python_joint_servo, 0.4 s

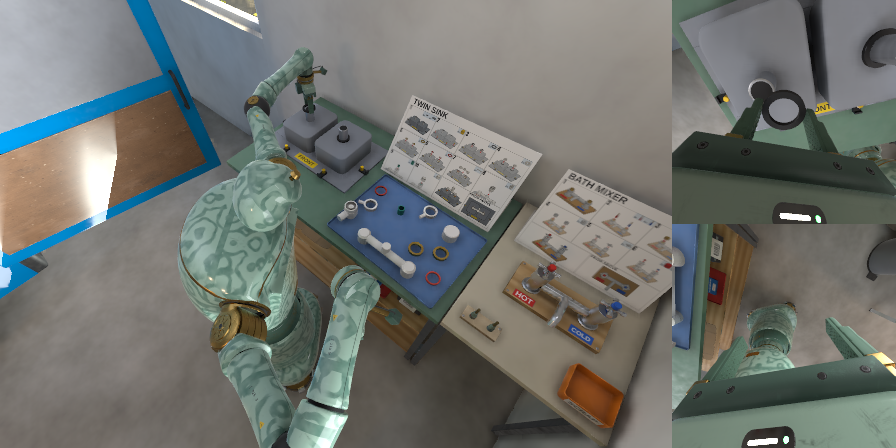R joints 136 50 -88 126 -99 123 -143, 366 -189 292, 0 0 -100, 0 -100 0, 110. L joints 91 121 -72 63 137 -124 13, 111 773 197, 1 -1 -100, 42 -91 2, 57. Torso joints 220. Base. Camera 367 -426 1067, -8 56 -83, 100 10 -3
right.servo_j([2.379, 0.874, -1.528, 2.206, -1.725, 2.143, -2.496])
right.gripper.move(0.110)
left.servo_j([1.588, 2.106, -1.248, 1.107, 2.386, -2.169, 0.219])
left.gripper.move(0.057)
torso.move(0.220)
base.move(0.000, 0.000, 0.000)

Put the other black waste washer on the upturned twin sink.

right.servo_j([2.380, 0.874, -1.529, 2.206, -1.725, 2.144, -2.496])
left.servo_j([1.567, 2.039, -1.194, 0.901, 2.339, -2.202, 0.108])
left.gripper.move(0.048)
